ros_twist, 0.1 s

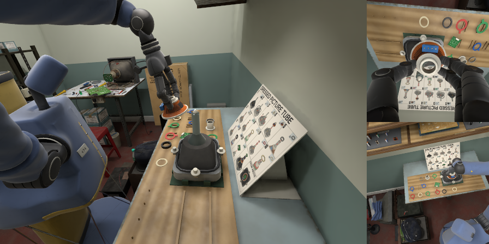R 590 -184 291, 23 -6 -97, 29 96 1, 49, tips 0 -36 176, 15 36 178, -15 35 178. Base. Camera 546 -787 522, 12 87 -48, 98 -18 -8

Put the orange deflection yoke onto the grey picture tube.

twist: {linear: {x: -0.024, y: -0.065, z: 0.009}, angular: {x: -0.01, y: -0.01, z: -0.03}}
gripper: {position: 0.035}
thumb: {thumb_x: 0.000, thumb_y: 0.000, thumb_z: 0.000}
index: {index_x: 0.000, index_y: 0.000, index_z: 0.000}
middle: {middle_x: 0.000, middle_y: 0.000, middle_z: 0.000}
cmd_vel: {linear: {x: 0.000, y: 0.000}, angular: {z: 0.00}}
